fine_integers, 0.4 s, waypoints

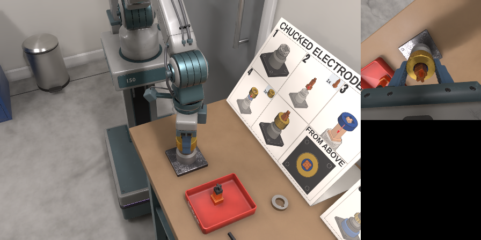R 603 1 82, 0 0 -100, -93 38 0, 52. Base. Camera 1122 -185 712, -67 22 -71, 31 95 -1
60270,78,8222,-17517,26051,-48,5164,0,0,0

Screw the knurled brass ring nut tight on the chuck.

59972,-134,8146,-4620,30998,-13,3715,-12,0,-1
